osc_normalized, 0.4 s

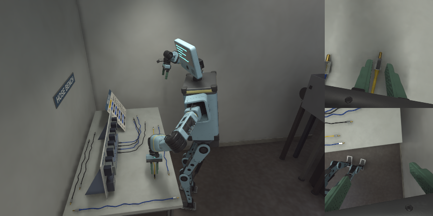R 356 -364 429, 14 7 -99, 44 -90 0, 110. L 240 494 37, -15 48 -86, 96 28 -1, 25. Base. Camera -14 1429 1085, 19 -85 -49, -98 -22 1

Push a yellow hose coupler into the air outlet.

[0.000, 0.000, 0.000, 0.000, 0.000, 0.000, -1.00, -0.011, 0.022, -0.107, 0.000, 0.000, 0.000, 0.55, 0.000, 0.000, 0.000]
